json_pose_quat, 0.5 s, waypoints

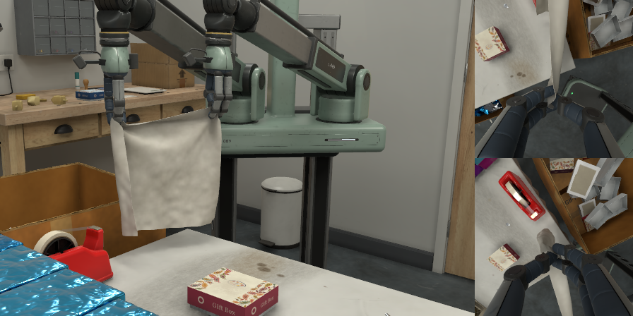R 610 -496 1064, 0 0 -100, -98 -21 0, 0, tips 0 -3 144, 12 6 147, -12 2 147. L 529 -282 1064, 4 -4 -100, -94 -34 -2, 0, tips 0 2 142, 12 -4 146, -12 1 144. Camera 1799 -410 1259, -96 14 -23, 14 99 2
{"right": {"position": [0.610, -0.496, 1.064], "rotation": [0.001, -0.778, 0.629, 0.001], "gripper": 0.000, "thumb": [0.000, -0.003, 0.144], "index": [0.012, 0.006, 0.147], "middle": [-0.012, 0.002, 0.147]}, "left": {"position": [0.529, -0.282, 1.064], "rotation": [0.005, 0.819, -0.574, 0.025], "gripper": 0.000, "thumb": [0.000, 0.002, 0.142], "index": [0.012, -0.004, 0.146], "middle": [-0.012, 0.001, 0.144]}}

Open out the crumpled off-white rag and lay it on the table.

{"right": {"position": [0.611, -0.499, 1.064], "rotation": [0.002, -0.739, 0.674, 0.002], "thumb": [0.000, 0.027, 0.122], "index": [0.012, -0.021, 0.131], "middle": [-0.012, -0.023, 0.131]}, "left": {"position": [0.528, -0.278, 1.064], "thumb": [0.000, -0.024, 0.124], "index": [0.012, 0.020, 0.132], "middle": [-0.012, 0.020, 0.132]}}
